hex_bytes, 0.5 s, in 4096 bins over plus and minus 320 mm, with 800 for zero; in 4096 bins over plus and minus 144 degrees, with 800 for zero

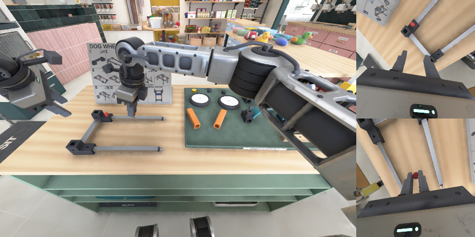R -170 291 347, -26 97 3, 13 0 99, 15. L -359 234 303, -5 92 39, 52 35 -78, 44. Base. Head -7 43. Camera 407, 0 69 73, 100 0 0

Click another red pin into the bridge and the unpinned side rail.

8067FE8037FA8007FEFFF7FC8018008008008009888008008D8800800
